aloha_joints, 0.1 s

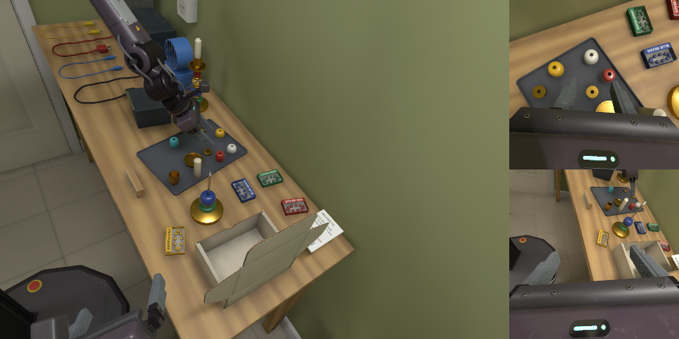R joints -14 46 3 105 -76 10 162, 354 -191 211, 10 82 -57, 91 16 38, 110. L joints 65 53 -118 84 -3 -23 -77, 556 302 80, 61 -6 -79, -10 -99 0, 50. Torso joints 932. Base. Camera 434 -367 713, 27 61 -74, 96 -22 17
[1.135, 0.931, -2.063, 1.468, -0.052, -0.398, -1.341, 0.46, -0.249, 0.809, 0.048, 1.825, -1.323, 0.176, 2.827, 1.00, 0.932, 0.000, 0.000, 0.000]

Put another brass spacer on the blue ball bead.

[1.122, 0.918, -2.064, 1.446, -0.041, -0.392, -1.340, 0.46, -0.248, 0.809, 0.047, 1.825, -1.324, 0.176, 2.827, 1.00, 0.932, 0.000, 0.000, 0.000]
